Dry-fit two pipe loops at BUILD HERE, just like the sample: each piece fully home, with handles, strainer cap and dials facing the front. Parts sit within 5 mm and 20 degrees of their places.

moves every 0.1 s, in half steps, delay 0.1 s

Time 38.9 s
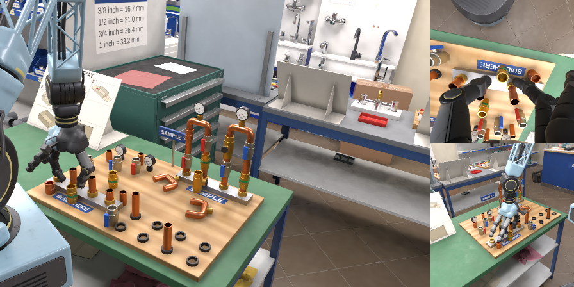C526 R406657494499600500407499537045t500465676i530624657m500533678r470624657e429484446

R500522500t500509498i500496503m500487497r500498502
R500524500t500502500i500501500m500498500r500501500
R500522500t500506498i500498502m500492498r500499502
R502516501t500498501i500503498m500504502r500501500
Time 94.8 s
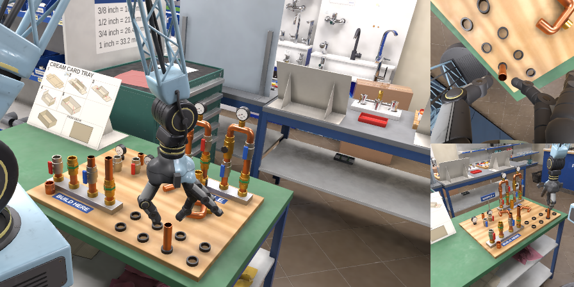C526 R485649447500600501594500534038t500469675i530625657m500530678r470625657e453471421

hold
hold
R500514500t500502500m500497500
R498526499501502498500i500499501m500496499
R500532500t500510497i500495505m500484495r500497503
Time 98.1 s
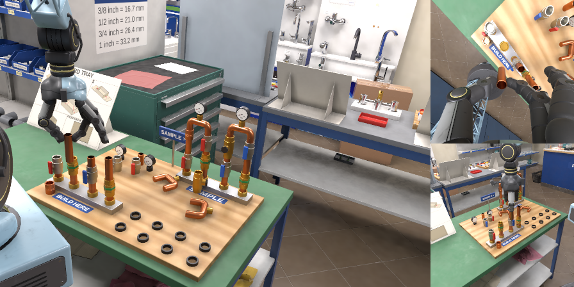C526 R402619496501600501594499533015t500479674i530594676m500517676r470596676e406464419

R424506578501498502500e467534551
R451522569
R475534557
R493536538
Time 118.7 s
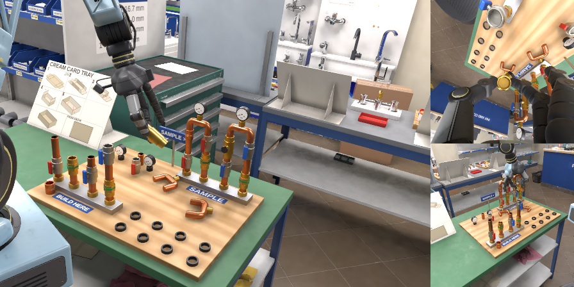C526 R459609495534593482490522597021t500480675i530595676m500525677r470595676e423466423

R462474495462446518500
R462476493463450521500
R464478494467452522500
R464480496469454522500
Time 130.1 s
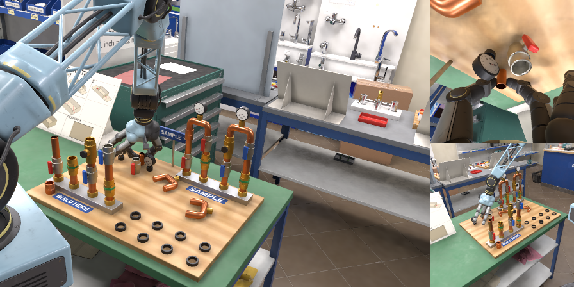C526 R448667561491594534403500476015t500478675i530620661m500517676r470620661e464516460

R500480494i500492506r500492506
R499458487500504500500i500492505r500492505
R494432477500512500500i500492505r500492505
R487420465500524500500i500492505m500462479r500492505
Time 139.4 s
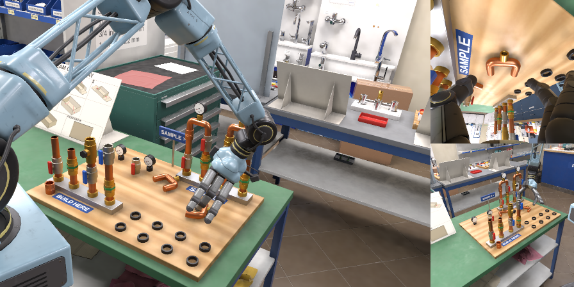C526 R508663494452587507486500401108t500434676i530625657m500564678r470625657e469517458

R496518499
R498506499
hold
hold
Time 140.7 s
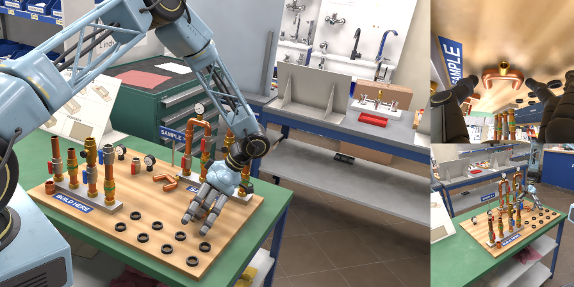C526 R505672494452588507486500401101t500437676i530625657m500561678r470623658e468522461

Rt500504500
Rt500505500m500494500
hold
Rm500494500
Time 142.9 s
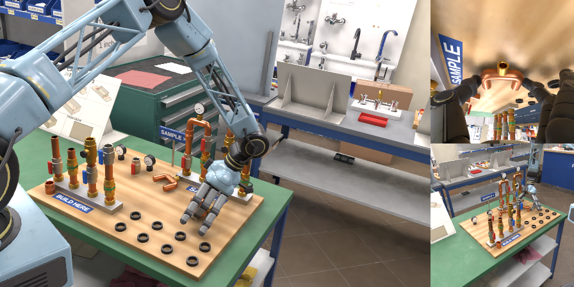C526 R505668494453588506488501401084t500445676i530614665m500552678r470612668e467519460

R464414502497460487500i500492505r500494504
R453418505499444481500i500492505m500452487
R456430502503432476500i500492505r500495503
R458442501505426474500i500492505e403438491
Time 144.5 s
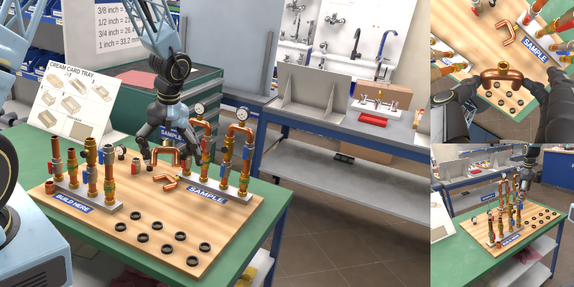C526 R476628494496598519597500523084t500445676i530599675m500552678r470595676e441468422

R480478498517456507500e542488454
R480476498516456509500e536492462
R480478498516454511500e540496468
R479478500515450515500e550502470
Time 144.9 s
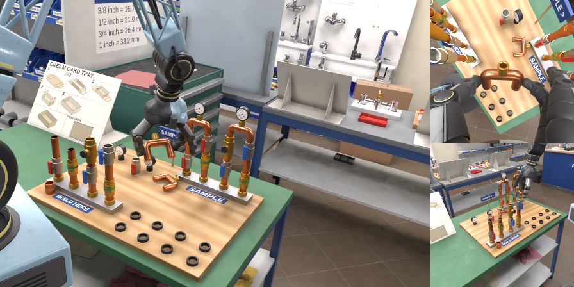C526 R471623494484595526584499555084t500445676i530599675m500552678r470595676e448465413

R477474500516444517500
R475472501515440521500
R472470503514434523500
R470470504513430527500
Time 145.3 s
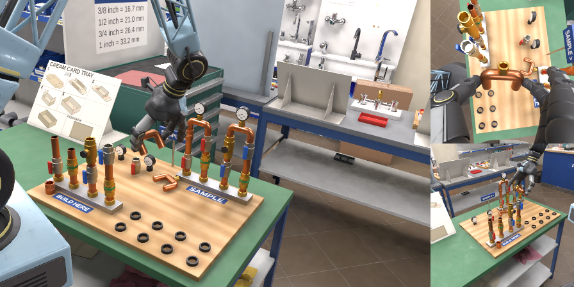C526 R465617494461589523551499586084t500445676i530599675m500552678r470595676e459467409

R467470505508428529500
R467470507506428531500
R464472509502428530500
R463474506498428530500
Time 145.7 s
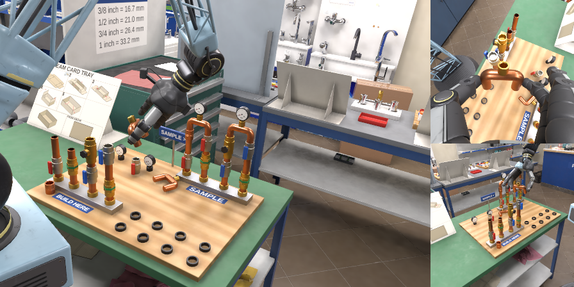C526 R457610494438578500499499600084t500445676i530599675m500552678r470595676e470476416

R460474508494428529500
R458474509490428528500
R452474509486428527500e503572590
R441478510483428524500
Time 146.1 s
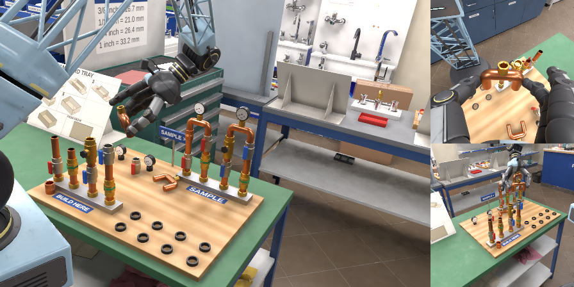C526 R448604495435565461447499585084t500445676i530599675m500552678r470595676e474489431

R426484510479430521500
R421500509479436517500
R434528506484452512500
R458550503488470507500
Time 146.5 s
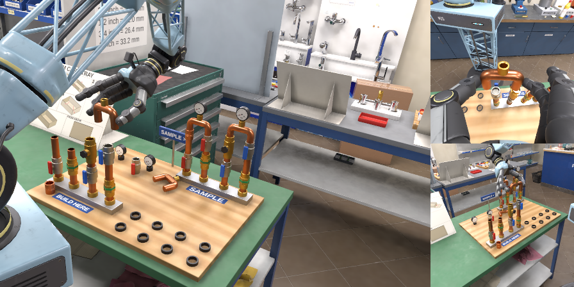C526 R433604496453551428416499553084t500445676i530599675m500552678r470595676e467504450

R482548499493486502500
R494536500
R498516499500500500500
hold
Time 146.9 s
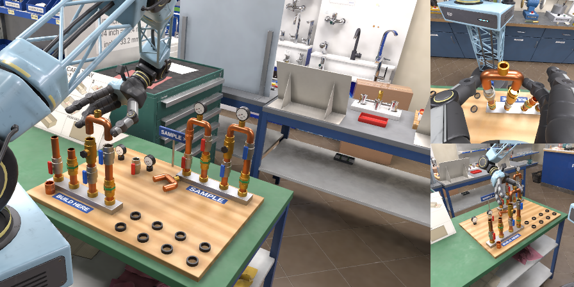C526 R430612496458548423412499548084t500445676i530599675m500552678r470595676e466511455

hold
hold
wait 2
R500502500
R501506498
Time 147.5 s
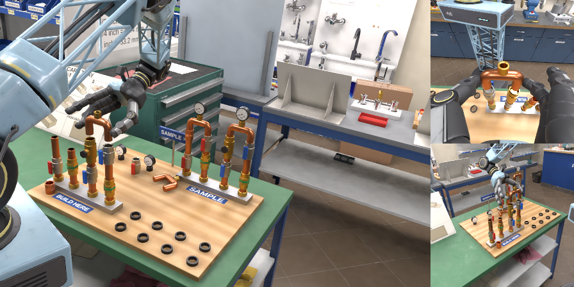C526 R430612496458548423412499548084t500445676i530599675m500552678r470595676e466511455

R501508498502502501500
R500508500
R500506500502502501500
R500508500
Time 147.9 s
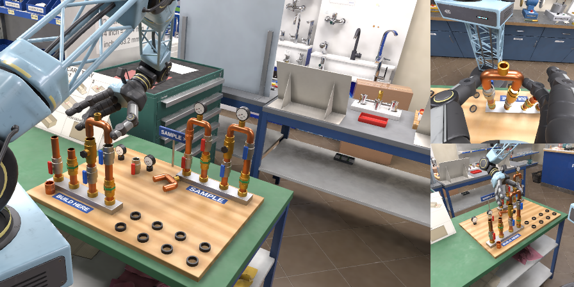C526 R430614496457549424413499549084t500445676i530599675m500552678r470595676e467511455

R500508500
R500508500
R500506500
R500506500
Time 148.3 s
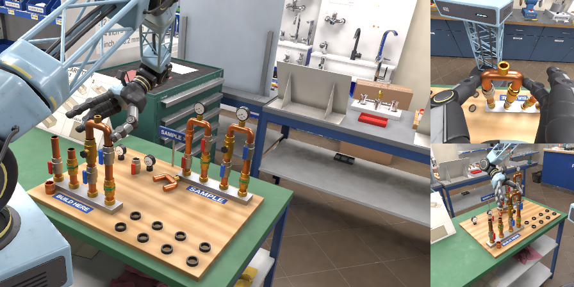C526 R430616496456549425413498549084t500445676i530599675m500552678r470595676e467512456

R501508498
R500510500
R500510500
R500510500
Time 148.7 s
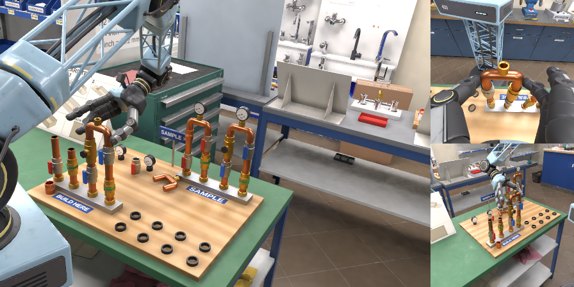C526 R430618496456549425413498549084t500445676i530599675m500552678r470595676e467513456

R501510498
R501508498
R500506500
R500504500
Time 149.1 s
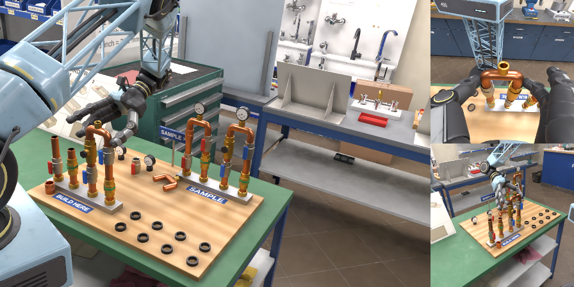C526 R430620496456549425413498549084t500445676i530599675m500552678r470595676e468515457

hold
hold
R500500500
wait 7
Rt500529495m500458490
Rt500512499m500482498
Rt500499500m500500501
Rm500501500
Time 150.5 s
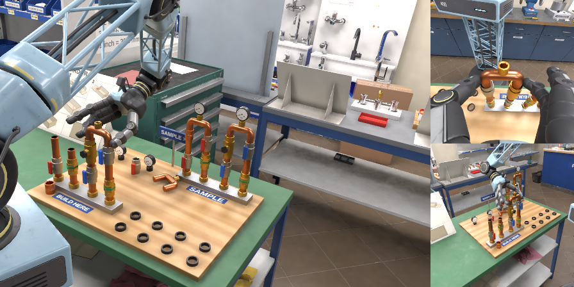C526 R430620496456549425413498549086t500444676i530599675m500553678r470595676e468515457

Rt500499500
hold
Rt500498501m500501500
Rt500498501
Rt500498501m500502500
Rt500499500i500502499r500502499
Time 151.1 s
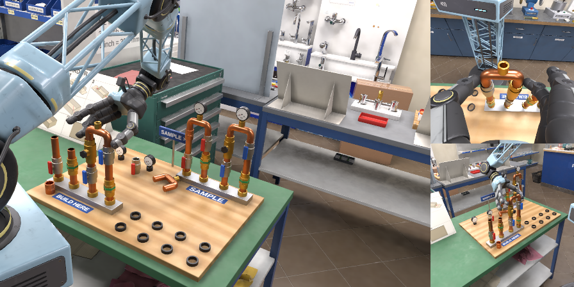C526 R430620496456549425413498549091t500441677i530599675m500555678r470595676e468515457

Rt500495500i500513492m500504500r500515492
R500498500t500486499i500526482m500508500r500530481
R505492505t500490499m500507500
R509484513t500494499m500503500
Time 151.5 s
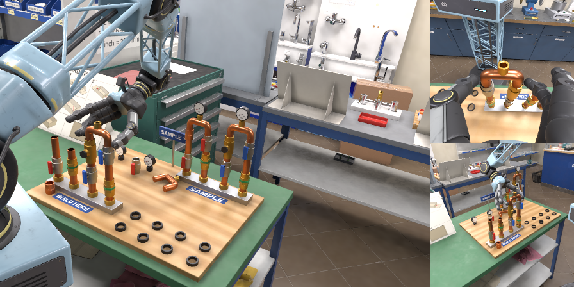C526 R430620496456549425413498549104t500433677i530616664m500561678r470615665e468515457

R517482530502500501500t500503500m500497500
R524490546505500497500t500508500m500493500
R531512565515500492500t500511500m500490500
R538534579527500485500t500512500m500489500
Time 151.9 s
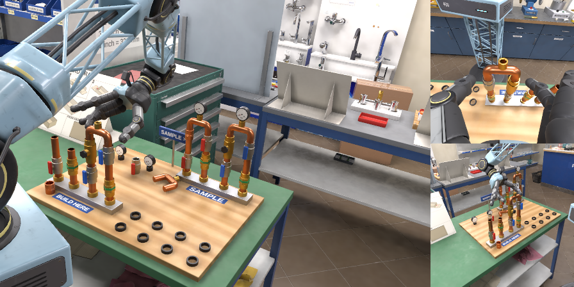C526 R435617504457552426413498549101t500434676i530623659m500558678r470625657e467518459

R541546582540500476500m500488500
R541552582548500470500t500507500m500488500
R538554579553500467500t500506500m500490500
R536558577557500468500t500507500m500495500
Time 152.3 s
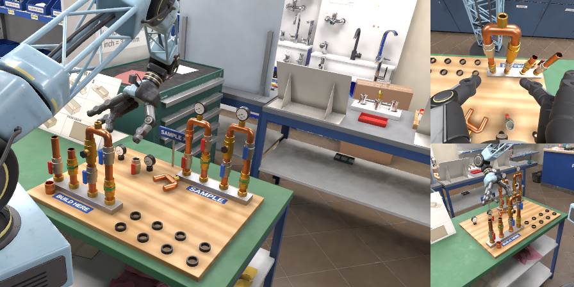C526 R443628522468577445413499549077t500444676i530623659m500544678r470625657e463516460

R539562575557500468500t500508500m500496500
R539564574557500466500t500510500m500498500
R534564572552498469500t500501499m500496499
R529562566544498475500t500509499i500499500m500484497r500498502
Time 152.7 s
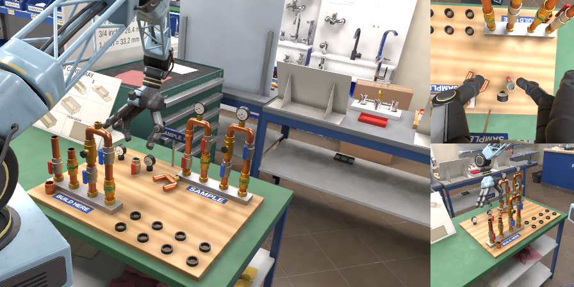C526 R451642540488597479413500549064t500453676i530623659m500540678r470625657e459510458

R526558553532500482500t500502500i500502498m500501500r500500499
R523554542522500490500t500505500m500504501
R513544527512498495500
R509536513i500505496r500503497
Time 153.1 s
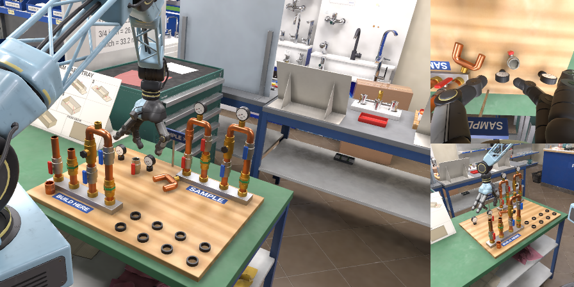C526 R456654551498600498413499549058t500456676i530621660m500538678r470621660e457514462

R503522503m500501500r500503497
R500508500502500499500i500502498r500503497
hold
Rr500503497
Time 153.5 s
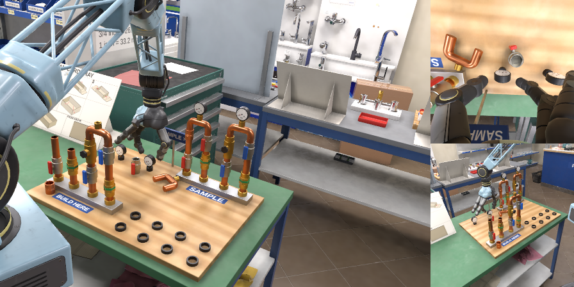C526 R457658552499600500412499548059t500458676i530625657m500539678r470619662e457515462

Rt500501500m500499500r500506494
R502510501t500504500m500497500
R502522499502500499500t500505499i500499501m500492498r500506495
R501530498t500501500i500500499m500499500r500506494
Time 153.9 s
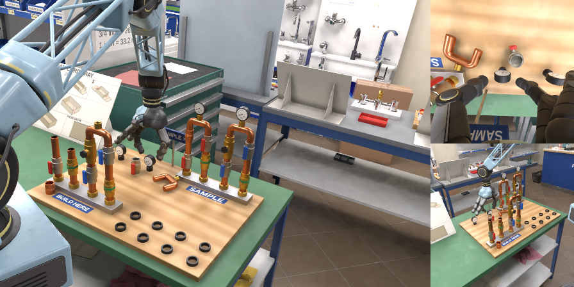C526 R457659552499600500412499548056t500459676i530624657m500538678r470619662e457516463

R499528498t500501500m500499500
R500522500i500501499m500502501r500504496
R502514501m500499500r500504496
R500506500t500504500m500496500
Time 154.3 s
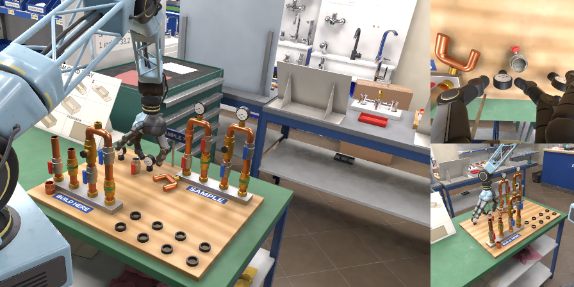C526 R457665552500600501412499548052t500461676i530625656m500536678r470620661e457519465

Rt500505500m500495500
Rm500495500
Rt500505500m500495500
Rt500505500m500495500
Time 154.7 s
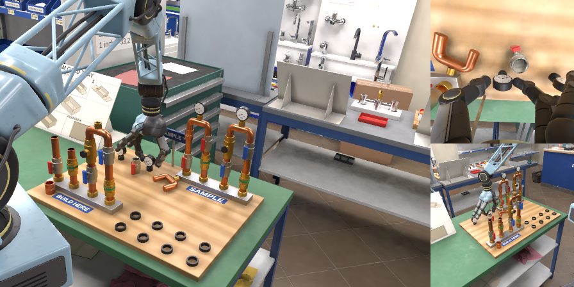C526 R457665552500600501412499548043t500465676i530625657m500531678r470620661e457519465

Rm500495500
Rt500502500m500496499
Rt500513496i500495504m500479493r500502498
Rt500524491i500493506m500464484r500498501
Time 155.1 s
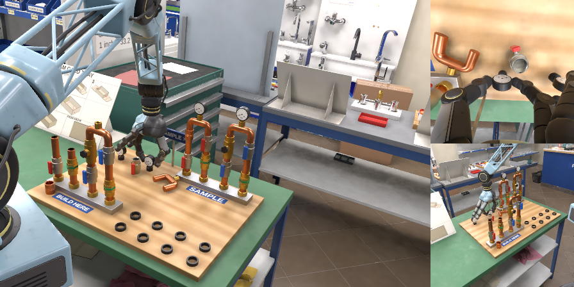C526 R457665552500600501412499548037t500467676i530624657m500528678r470620661e457519465

Rt500529489i500493506m500458480r500495504
R501488498i500492506r500494504
R501472498t500529489i500492506m500458480r500496503
R498450493i500492506r500498502
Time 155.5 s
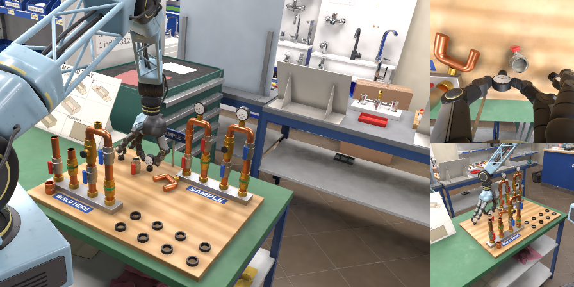C526 R457663552500600501412499548034t500469675i530614665m500527677r470609670e457517464

R494436486i500492505
R484418468i500492505r500500499
R475404449i500492505r500498501
R469398435i500492505r500496503
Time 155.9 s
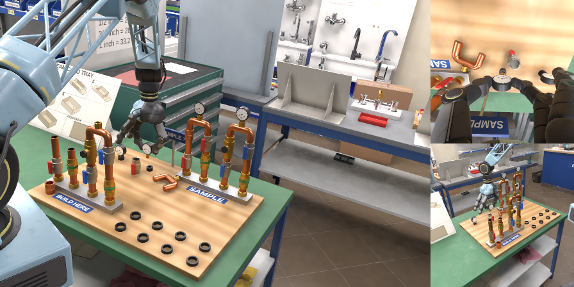C526 R454646546500600502412499548034t500469675i530605671m500527677r470608670e455503455

R464400428i500492504r500493504
R464404423i500495502r500496502
R462404421i500497501r500500499
R460406420i500497501r500499500
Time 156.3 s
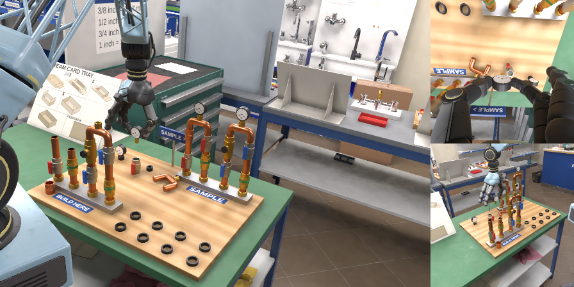C526 R446625529500600502412499548034t500469675i530597675m500527677r470603673e450482438

R461408418r500496502
R459410418495500503500r500494503
R459412416
R461418418r500496502
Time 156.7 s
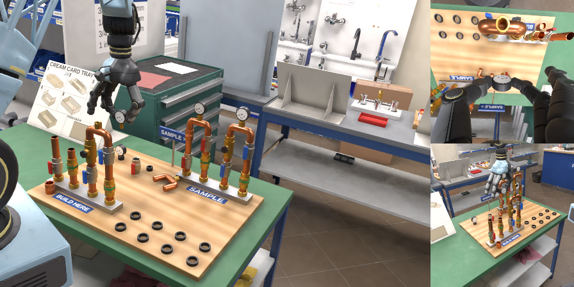C526 R438605512500600501412499548034t500469675i530595676m500527677r470598675e443466418

R462426421
R465438432
R473454442
R480478459
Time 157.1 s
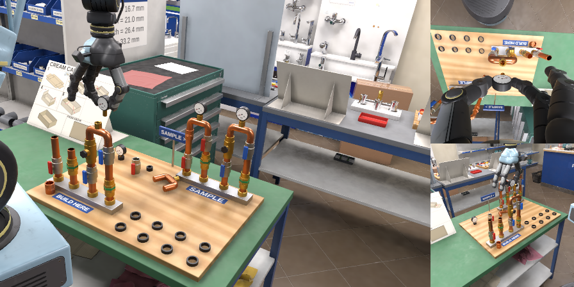C526 R431592497500600501412499548034t500469675i530595676m500527677r470596676e434457401

R488502476
R494510490
hold
hold
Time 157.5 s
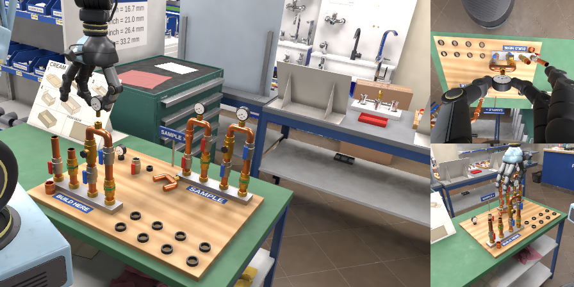C526 R429593493499600500412499548034t500469675i530595676m500527677r470596676e433456399

hold
hold
R499502502498500499500
R499506502495500496500
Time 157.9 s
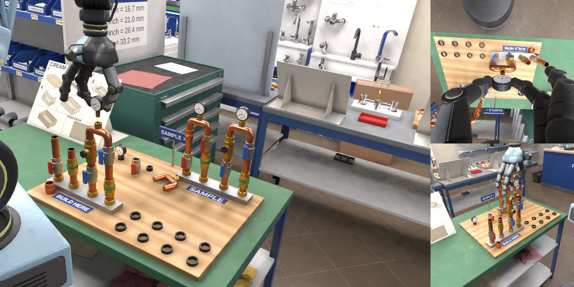C526 R429593493499600500412500548034t500469675i530595676m500527677r470596676e433456400

R499510504493500496500
R497510503493500496500
R498508501495500496500
R500508500
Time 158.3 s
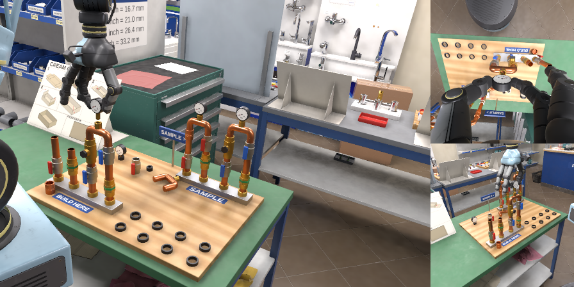C526 R429595494502600495412505548034t500469675i530595676m500527677r470596676e434458404

R500508500
R501508498
R501508498
R500510500
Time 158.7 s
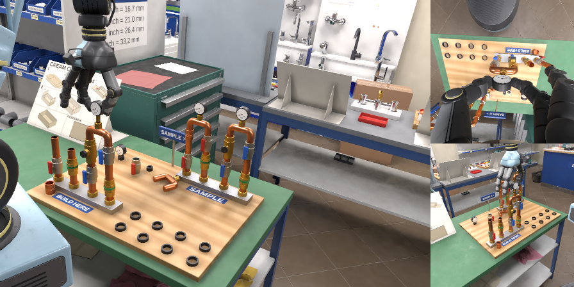C526 R429597494503600494412505548034t500469675i530595676m500527677r470596676e434458405

R499512502
R500512500
R500508500
R500506500
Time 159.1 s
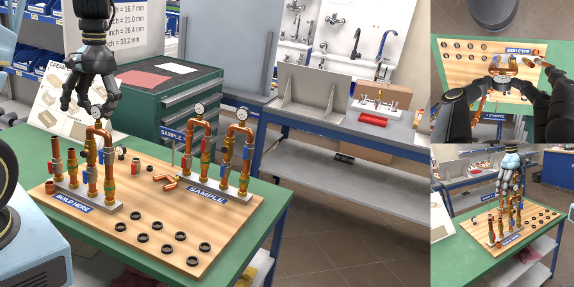C526 R429599494503600494412505548034t500469675i530595676m500527677r470596676e435459407

R500506500
R500506500
hold
hold
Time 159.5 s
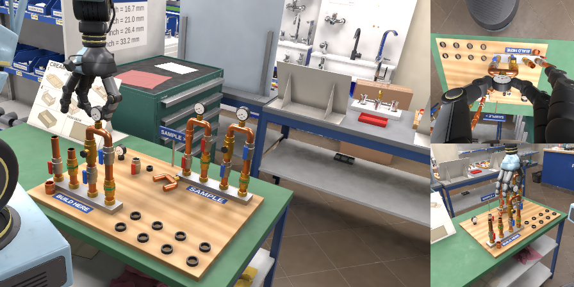C526 R429601494503600495412505548034t500469675i530595676m500527677r470596676e435460407

Rt500525491m500464484r500499500
Rt500511497m500484495
Rt500499500m500499500r500501500
Rm500501500r500501500
Rt500499500
hold
Rt500498500m500501500
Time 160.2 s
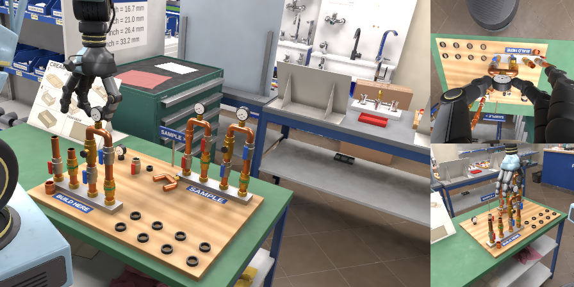C526 R429601494503600495412505548039t500467675i530595676m500530678r470596676e435460407

Rt500494500i500507497m500506500r500506497
Rt500492500i500518490m500508500r500516491
Rt500495500i500520488m500506500r500521487
Rt500499500i500518488m500502500r500519487
R500488500t500498500i500513490m500502500
